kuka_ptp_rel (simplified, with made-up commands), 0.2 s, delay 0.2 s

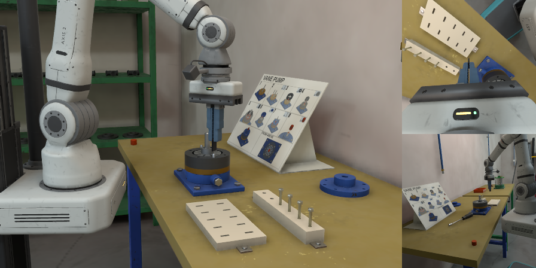R joints 20 3 123 0 54 -76, 416 -133 173, 0 0 -100, -82 57 0, 3. Torso joints 435. Base. Camera 352 -1056 368, 3 98 -20, 100 -3 0

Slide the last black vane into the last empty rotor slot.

PTP_REL {A1 -5.39, A2 -2.32, A3 -0.31, A4 0.08, A5 2.90, A6 -2.74}
GRIP(0.0)
